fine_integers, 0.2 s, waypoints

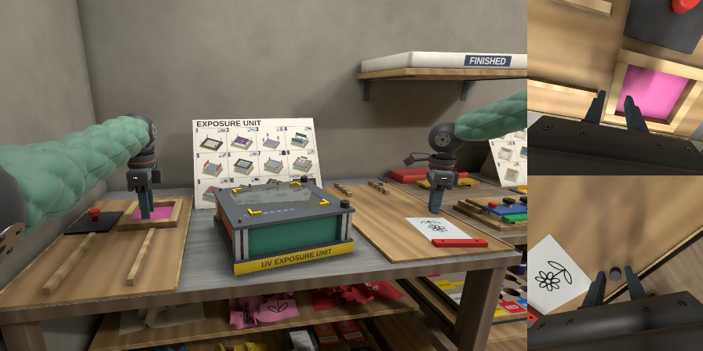R 591 -709 23, 0 0 -100, 59 -81 0, 34. L 954 25 58, 0 -1 -100, 91 -41 1, 34. Base. Camera 213 161 353, 80 -54 -28, -56 -83 0
59097,-70855,2274,-29862,-9732,-19,3392,95435,2515,5778,26342,16956,-11,3376,0,0,0

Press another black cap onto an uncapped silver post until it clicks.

59111,-70865,2257,-29897,-9745,66,0,95462,2495,5766,26343,16956,-16,3376,1,3,-2
